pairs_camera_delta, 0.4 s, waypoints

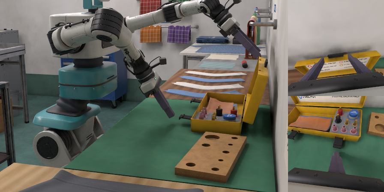R 103 69 1536, 53 81 25, -17 40 -90, 0. L 430 -167 1524, 69 72 -2, -27 23 -93, 100. Base. Camera 1265, -1 -97 -23

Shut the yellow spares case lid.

R: position x=+0 y=+0 z=+0 rotation rx=+0.0 ry=+0.0 rz=+0.0 grip=+3 | L: position x=+36 y=+33 z=-1 rotation rx=+0.2 ry=+0.3 rz=+0.5 | base forward=+0 left=+0 turn_left=+0.0
